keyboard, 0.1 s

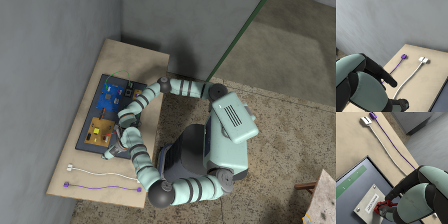R -35 1090 298, -11 99 2, -16 0 -99, 2, tips 11 29 104, 14 50 105, 6 37 52. L -96 990 226, -31 93 20, 54 0 84, 14, tips 13 -20 104, 13 -58 105, 5 -36 62. Base. Camera 1960, 19 88 43, 98 -21 0

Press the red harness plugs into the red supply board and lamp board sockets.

R> f2 k1 e2 x2 thumb 1 5 -3 index 1 -4 -3 L> x1
